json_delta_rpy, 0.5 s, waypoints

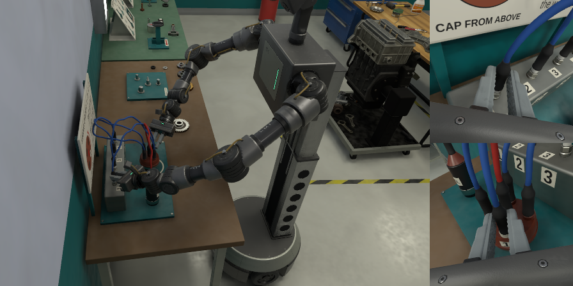R 608 -39 125, 48 78 -39, 85 -52 0, 16. L 782 179 172, 69 -60 -39, -66 -75 0, 16. Base. Camera 694 1225 1251, -21 -72 -66, -97 21 8

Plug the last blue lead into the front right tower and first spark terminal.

{"right": {"position": {"x": 0.3, "y": 0.0, "z": 1.9}, "rotation": {"roll": -0.2, "pitch": 0.5, "yaw": 0.1}, "grip": 0.00}, "left": {"position": {"x": 0.3, "y": 0.1, "z": 2.8}, "rotation": {"roll": 0.1, "pitch": 0.5, "yaw": -0.1}, "grip": 0.00}}
